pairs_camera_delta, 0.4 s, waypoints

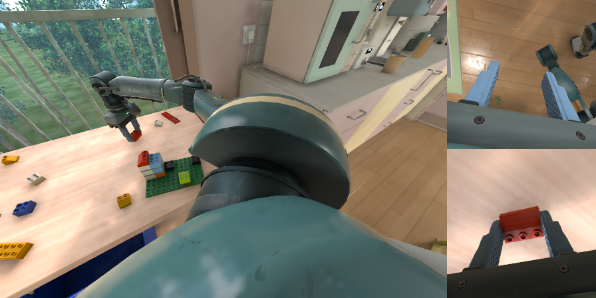R -371 -59 619, 0 70 71, -19 70 -69, 46. L -404 254 56, 0 71 70, 87 -35 36, 54. Base. Head -71 45. Camera 440, 0 -71 -71

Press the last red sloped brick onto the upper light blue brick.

R: position x=+95 y=+21 z=-121 rotation rx=-0.5 ry=-12.7 rz=-12.9 grip=-10 | L: position x=+0 y=+0 z=+0 | base forward=+0 left=+0 turn_left=+0.0
